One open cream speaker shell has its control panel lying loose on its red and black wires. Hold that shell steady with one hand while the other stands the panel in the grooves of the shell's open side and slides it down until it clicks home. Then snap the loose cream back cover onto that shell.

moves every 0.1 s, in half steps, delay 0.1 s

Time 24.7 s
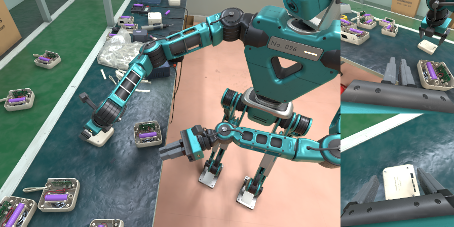C547 R429665386449578536547490588094e487614432 L495656350407533484483500599013e615626334

R506524506
R505510508
R503508508492500503500
R502512504484500507500
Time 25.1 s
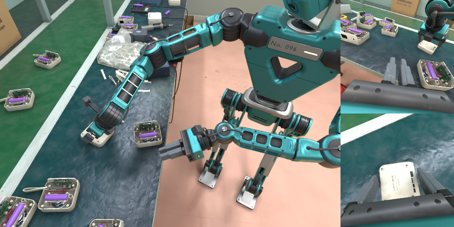C547 R430669387449578535545490589094e487616435 L495656350407533484483500599013e615626334

R500516502486500507500
R500516500492500505500
hold
hold
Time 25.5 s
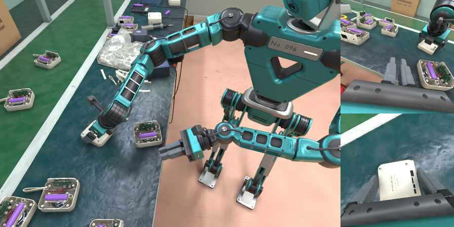C547 R430673387445579528545500589094e487617439 L495656350407533484483500599013e615626334

hold
R500500498500500500460
R500500498500500500460
R500500500500500500460
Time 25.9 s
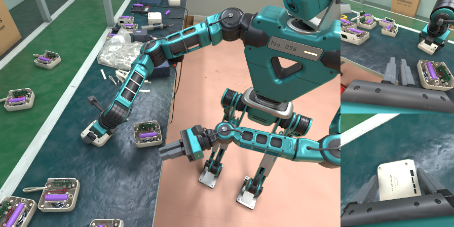C547 R430673387445579528546500589091e487617439 L495656350407533484483500599013e615626334

R500500500500500500490
R500500500500500500490
R500500500500500500490
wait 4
R508474499500494500500
R522448497500486500500
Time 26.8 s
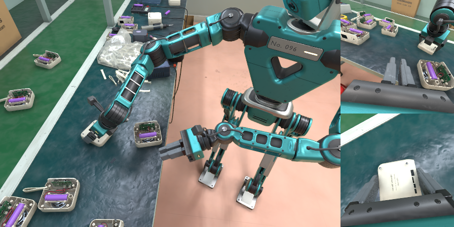C547 R431671387445579527544500590091e487616440 L495656350407533484483500599013e615626334

R546440495500476500500
R572448493500468500500
R588460492500466500500
R596472490502466498500
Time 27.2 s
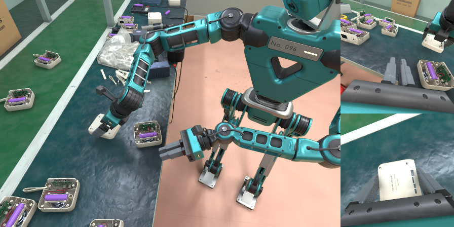C547 R445659385439578514523501597091e485611451 L495656350407533484483500599013e615626334

R598486489502466498500
R600494489500466500500
R602502489500466500500
R598508489502466498500
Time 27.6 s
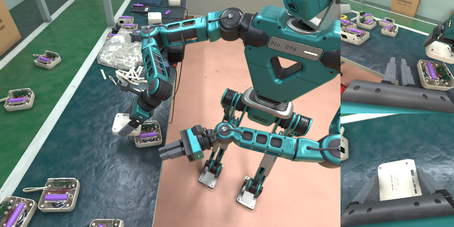C547 R466657383438578498497500600091e485610456 L495656350407533484483500599013e615626334

R578514493502472498500
R554516494500480500500
R528512496500490500500
R510504497
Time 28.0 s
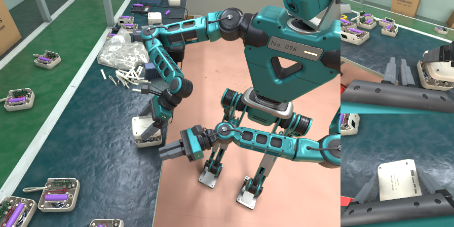C547 R479659382439578489481500598091e486612457 L495656350407533484483500599013e615626334

hold
hold
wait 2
R498510500
R498520502
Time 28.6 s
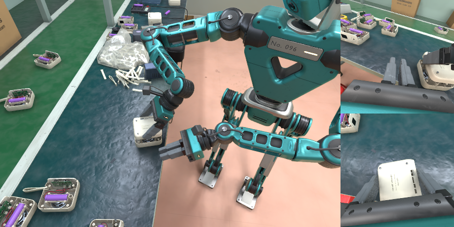C547 R479659382439579489482500598091e486612457 L495656350407533484483500599013e615626334

R498520502
R500516500
R502510494e498498496
R501504492
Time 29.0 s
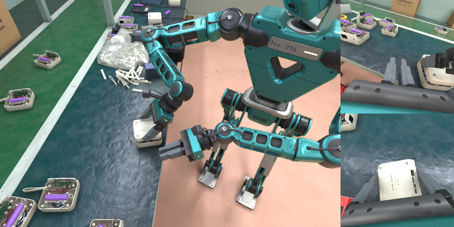C547 R479664382439579489482499598091e486613456 L495656350407533484483500599013e615626334

hold
R500502498
R500506500
R500512500
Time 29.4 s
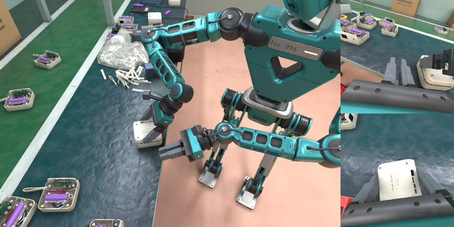C547 R479664381439579489482500598091e486613456 L495656350407533484483500599013e615626335

hold
hold
hold
R500514502500500498500
R500524502
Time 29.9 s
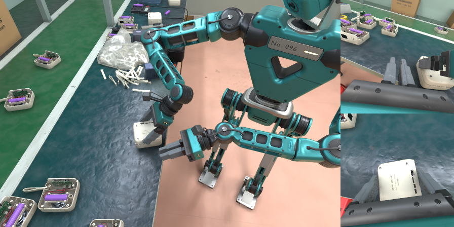C547 R479665381439579489482500598091e486613456 L495656350407533484483500599013e615626335

R500532502502500496500
R500540502
hold
R500540502
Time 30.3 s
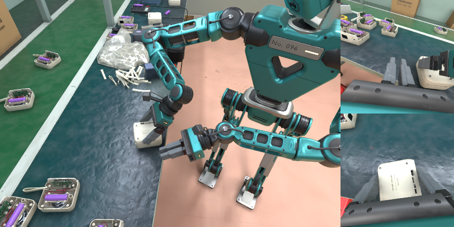C547 R479666381439578489482500598091e486614456 L496656350407533484483500599013e615626335

hold
hold
R500520502
R500504502500500498500
R500496502
